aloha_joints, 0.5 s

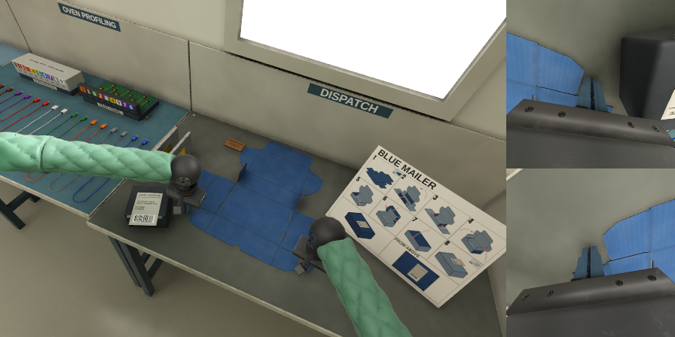R joints 44 43 -66 97 56 -85 47, 735 -251 16, 0 -3 -100, -2 100 -3, 3. L joints 42 40 -68 103 52 -88 70, 680 171 12, 0 4 -100, -23 97 4, 3. Torso joints 899. Base. Camera 321 -195 808, 61 27 -74, 53 -84 13
[0.741, 0.697, -1.188, 1.791, 0.909, -1.541, 1.222, 0.03, 0.776, 0.756, -1.154, 1.684, 0.970, -1.485, 0.818, 0.02, 0.899, 0.000, 0.000, 0.000]

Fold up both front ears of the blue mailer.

[0.742, 0.697, -1.187, 1.789, 0.912, -1.541, 1.220, 0.06, 0.775, 0.749, -1.154, 1.675, 0.972, -1.486, 0.815, 0.06, 0.899, 0.000, 0.000, -0.001]
